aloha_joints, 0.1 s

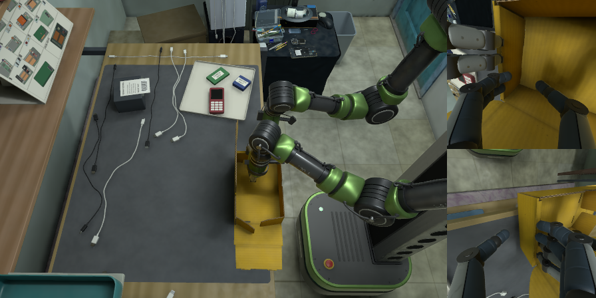R joints -7 3 109 -16 -106 -86, 495 -139 869, 12 43 -90, -5 90 43, 43, tips 0 -29 145, 12 33 145, -12 30 146. L joints -30 21 85 -14 -107 -62, 544 -71 869, 10 -47 -88, 3 88 -47, 44, tips 0 32 146, 12 -24 146, -12 -34 146. Torso joints 637. Base. Camera 623 476 1890, 1 -51 -86, -100 -1 -1
[-0.515, 0.362, 1.479, -0.240, -1.860, -1.090, 0.35, 0.000, 0.032, 0.146, 0.012, -0.024, 0.146, -0.012, -0.034, 0.146, -0.127, 0.053, 1.897, -0.279, -1.845, -1.509, 0.34, 0.000, -0.029, 0.145, 0.012, 0.033, 0.145, -0.012, 0.030, 0.146, 0.637, 0.000, 0.000, 0.000]

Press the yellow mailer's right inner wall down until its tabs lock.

[-0.522, 0.370, 1.454, -0.252, -1.860, -1.089, 0.36, 0.000, 0.032, 0.146, 0.012, -0.031, 0.146, -0.012, -0.031, 0.147, -0.146, 0.049, 1.864, -0.306, -1.824, -1.488, 0.22, 0.000, -0.029, 0.145, 0.012, 0.025, 0.148, -0.012, 0.027, 0.147, 0.635, 0.000, 0.000, 0.000]
